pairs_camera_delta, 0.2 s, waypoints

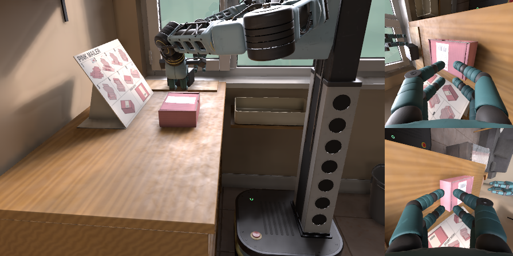R 33 -269 1300, -1 92 -40, -5 -40 -91, 14, tips 19 -15 131, 19 15 131, -19 16 131, -19 -16 131. L -40 -152 987, 8 40 91, -5 92 -39, 14, tips 19 15 131, 19 -15 131, -19 -15 131, -19 15 131. Base. Camera 1181, -3 -91 -41

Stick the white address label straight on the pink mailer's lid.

R: position x=+2 y=-8 z=-1 grip=+23 thumb thumb_x=+0 thumb_y=-14 thumb_z=+0 index index_x=+0 index_y=+14 index_z=+0 middle middle_x=+0 middle_y=+13 middle_z=+0 ring ring_x=+0 ring_y=-13 ring_z=+0 | L: position x=-4 y=+1 z=-8 grip=+22 thumb thumb_x=+0 thumb_y=+13 thumb_z=+0 index index_x=+0 index_y=-14 index_z=+0 middle middle_x=+0 middle_y=-14 middle_z=+0 ring ring_x=+0 ring_y=+14 ring_z=+0 | base forward=+0 left=+0 turn_left=+0.0
